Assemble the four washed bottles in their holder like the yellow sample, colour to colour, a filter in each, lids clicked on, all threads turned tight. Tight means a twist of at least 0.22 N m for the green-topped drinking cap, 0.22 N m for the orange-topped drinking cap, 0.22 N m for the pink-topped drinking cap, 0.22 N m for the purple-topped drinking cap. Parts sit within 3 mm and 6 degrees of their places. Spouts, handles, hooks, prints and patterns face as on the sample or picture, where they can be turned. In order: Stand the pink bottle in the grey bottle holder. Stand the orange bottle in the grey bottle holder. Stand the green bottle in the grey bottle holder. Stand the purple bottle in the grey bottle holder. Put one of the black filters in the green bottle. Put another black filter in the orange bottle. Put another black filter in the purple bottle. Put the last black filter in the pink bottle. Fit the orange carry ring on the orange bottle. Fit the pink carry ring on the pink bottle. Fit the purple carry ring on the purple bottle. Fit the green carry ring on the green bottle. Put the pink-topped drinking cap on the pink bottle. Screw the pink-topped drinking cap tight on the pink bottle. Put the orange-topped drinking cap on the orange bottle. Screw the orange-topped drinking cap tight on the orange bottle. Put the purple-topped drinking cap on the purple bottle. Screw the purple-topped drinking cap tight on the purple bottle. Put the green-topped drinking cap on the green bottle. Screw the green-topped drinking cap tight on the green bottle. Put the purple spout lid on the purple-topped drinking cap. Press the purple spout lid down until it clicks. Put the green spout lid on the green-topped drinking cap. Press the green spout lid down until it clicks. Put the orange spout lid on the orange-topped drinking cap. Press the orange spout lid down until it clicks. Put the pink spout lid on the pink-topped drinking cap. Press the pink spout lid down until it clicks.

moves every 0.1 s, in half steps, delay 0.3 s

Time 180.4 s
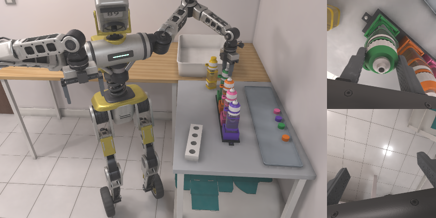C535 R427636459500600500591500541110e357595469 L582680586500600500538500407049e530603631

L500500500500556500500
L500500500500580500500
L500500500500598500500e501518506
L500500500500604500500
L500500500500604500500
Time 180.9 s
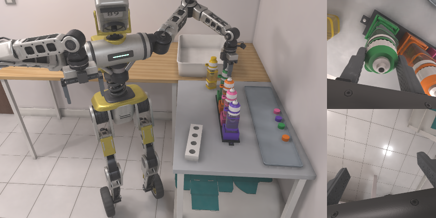C535 R427636459500600500591500541110e357595469 L582680586500600500509500400049e530604631

L500500500500604500500e499516507
L500500500500606500500
L500500500500606500500
L500500500500606500500e498514505
L500500500500604500500
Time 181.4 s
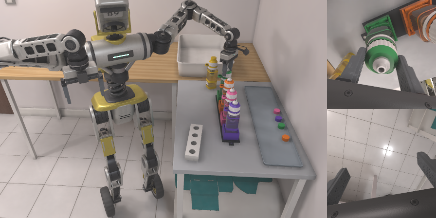C535 R427636459500600500591500541110e357595469 L582680586500600500422500437049e530608633

L500500500500604500500
L500500500500606500500e498514505
L500500500500606500500
L500500500500604500500
L500500500500604500500e501510502
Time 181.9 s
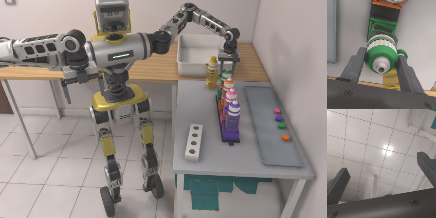C535 R427636459500600500591500541110e357595469 L582680586500600500405500530049e530612634

L500500500500606500500
L500500500500604500500
L500500500500590500500e499510503
L500500500500574500500
L500500500500558500500
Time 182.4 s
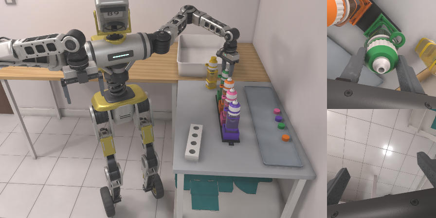C535 R427636459500600500591500541110e357595469 L582680586500600500473500596049e530614634

L500500500500544500500
L500500500500526500500
L500500500500512500500
hold
hold
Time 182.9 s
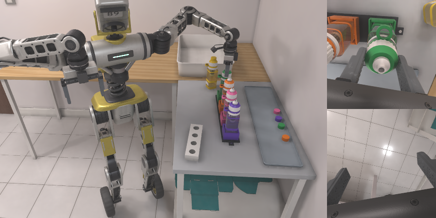C535 R427636459500600500591500541110e357595469 L582680586500600500528500596049e530615635

L500500500500494500500
L500500500500484500500
L500500500500486500500
L500500500500494500515
hold
